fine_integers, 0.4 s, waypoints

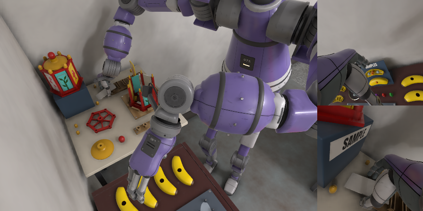R 303 -594 823, 11 -2 -99, -29 -96 -2, 59, tips 15 10 124, 24 84 125, 6 83 125, -10 40 66. L 605 -7 1113, 0 0 -100, -100 0 0, 96, tips 15 12 123, 21 -106 124, 4 -106 125, -13 -107 122. Base. Camera 756 197 1632, -48 -46 -75, -61 79 -8
30327,-59394,82254,31025,-4617,1732,5898,1511,962,12400,2387,8373,12545,598,8347,12512,-988,4043,6572,60505,-702,111306,22222,-22197,-5,9600,1505,1200,12309,2111,-10566,12424,395,-10620,12530,-1255,-10689,12154,0,0,0

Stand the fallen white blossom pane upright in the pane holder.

30453,-59354,81939,30955,-4603,1686,5934,1512,967,12401,2386,8370,12538,597,8318,12502,-990,4043,6582,60490,-701,111380,22222,-22200,3,9600,1504,1198,12309,2112,-10565,12424,395,-10619,12530,-1256,-10691,12154,-31,19,-2
